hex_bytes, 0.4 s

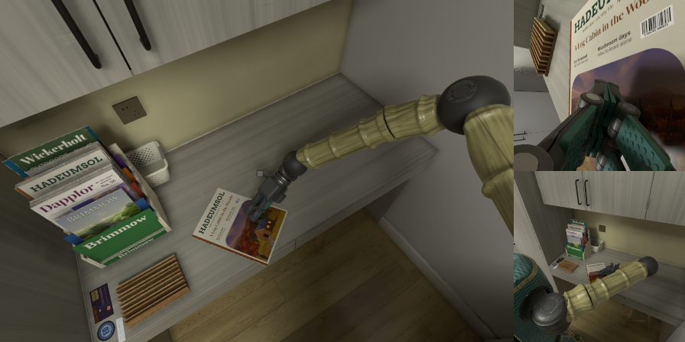R -81 874 410, -67 54 -51, 42 84 33, 0. Base. Camera 909, -6 83 56, 100 7 0

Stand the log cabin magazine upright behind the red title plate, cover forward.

7FF863840800800800FF5800800800
